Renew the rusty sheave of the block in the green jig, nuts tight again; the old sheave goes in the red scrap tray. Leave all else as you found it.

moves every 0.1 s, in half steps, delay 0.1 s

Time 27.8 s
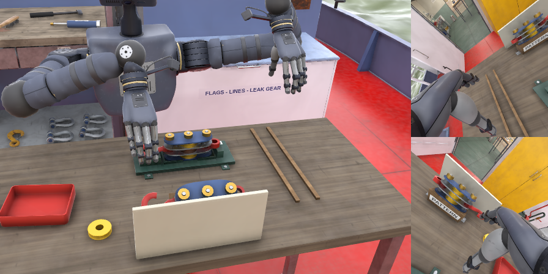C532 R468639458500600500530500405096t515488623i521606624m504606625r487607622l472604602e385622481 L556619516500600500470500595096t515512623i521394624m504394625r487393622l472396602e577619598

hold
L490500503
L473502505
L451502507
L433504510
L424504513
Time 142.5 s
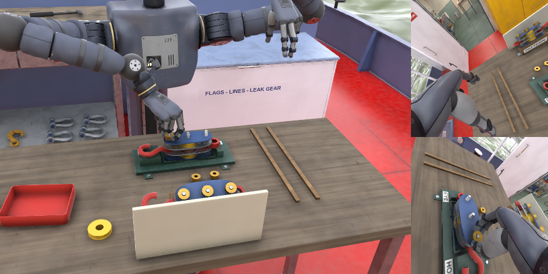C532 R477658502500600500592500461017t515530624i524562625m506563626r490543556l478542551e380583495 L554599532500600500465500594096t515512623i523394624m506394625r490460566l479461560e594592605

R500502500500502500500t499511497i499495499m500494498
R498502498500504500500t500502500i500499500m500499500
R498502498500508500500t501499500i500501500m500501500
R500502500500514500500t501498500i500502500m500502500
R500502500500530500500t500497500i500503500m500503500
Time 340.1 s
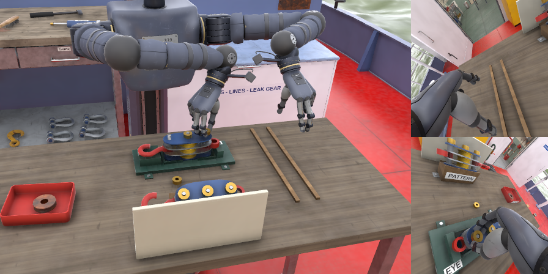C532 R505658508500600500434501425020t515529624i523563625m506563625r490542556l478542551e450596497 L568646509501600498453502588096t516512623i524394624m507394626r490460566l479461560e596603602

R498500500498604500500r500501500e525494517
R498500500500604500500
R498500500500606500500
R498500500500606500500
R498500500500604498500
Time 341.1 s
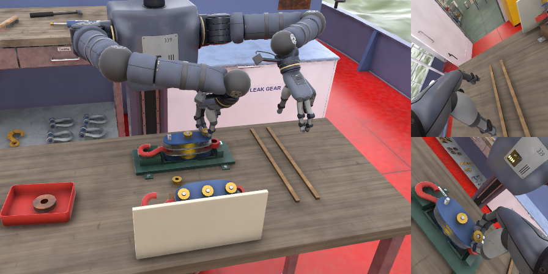C532 R505658508500600500453500588019t515529624i523563625m506563625r490543556l478542551e443601493 L568646509500600498453502588096t516512623i524394624m507394626r490460566l479461560e596603602

R498500500500604498500
R498500500500606500500
R498500502500606500500
R498500502498604498500
R498500502498604498500
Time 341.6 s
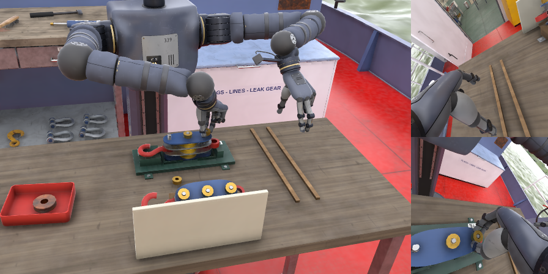C532 R505658508499600500547500588019t515529624i524563625m506563625r490543556l478542551e420597486 L568646509500600498453502588096t516512623i524394624m507394626r490460566l479461560e596603602

R498500502500582498500e461424520
R498500502500540498500
hold
R498500500498500500500
Rt502511497i499497499
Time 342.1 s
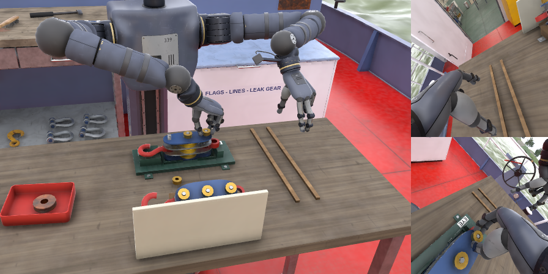C532 R505658508500600501587499549019t515529624i524563625m506563625r490543556l478542551e410584489 L568646509500600498453502588096t516512623i524394624m507394626r490460566l479461560e596603602

Rt502508498i499498499m500494498
Rt501504499i500499500m500497499
R500500502500496500500t500501500i500499500m500499500
R500500502500490500500t500499500i500501500m500501500
R498500502500484500500t500498500i500503500m500503500
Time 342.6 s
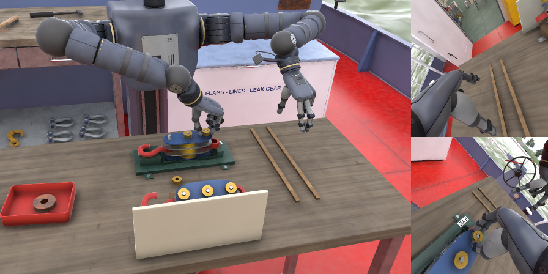C532 R505658508500600500587500550021t515528624i524564625m506564625r490543556l478542551e410584489 L568646509501600498453502588096t516512623i524394624m507394626r490460566l479461560e596603602

R500500500500466500500t500497500i500504500m500504500
R500500500500440500500t500497500
R500500500500416500500i500502500m500503500r500498502l500499502
R500500500500398500500i500502500r500499504l500499503
R502500500500390500500r500497504l501498506
